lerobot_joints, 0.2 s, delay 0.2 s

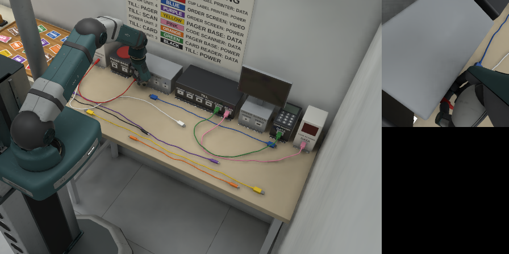R joints -95 63 68 50 98, -27 620 877, -60 1 -80, 80 -5 -60, 0, tips 17 37 105, 19 56 108, 7 46 62. Torso joints 711. Base. Camera 743 -468 2039, -27 62 -74, 88 46 6
{"j1.pos": -95.1, "j2.pos": 62.9, "j3.pos": 68.1, "j4.pos": 50.2, "j5.pos": 97.9, "grip.pos": 0, "thumb_x.pos": 16.9, "thumb_y.pos": 36.9, "thumb_z.pos": 104.9, "index_x.pos": 18.7, "index_y.pos": 56.5, "index_z.pos": 107.6, "middle_x.pos": 6.6, "middle_y.pos": 45.5, "middle_z.pos": 62.4, "t1.pos": 711.4, "forward.pos": 0.0, "left.pos": 0.0, "turn_left.pos": 0.0}

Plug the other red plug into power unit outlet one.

{"j1.pos": -95.1, "j2.pos": 64.5, "j3.pos": 64.7, "j4.pos": 51.9, "j5.pos": 97.8, "grip.pos": 0, "thumb_x.pos": 20.8, "thumb_y.pos": 53.6, "thumb_z.pos": 95.0, "index_x.pos": 22.4, "index_y.pos": 39.4, "index_z.pos": 95.4, "middle_x.pos": 6.6, "middle_y.pos": 45.5, "middle_z.pos": 62.4, "t1.pos": 711.5, "forward.pos": 0.3, "left.pos": 0.0, "turn_left.pos": 0.0}
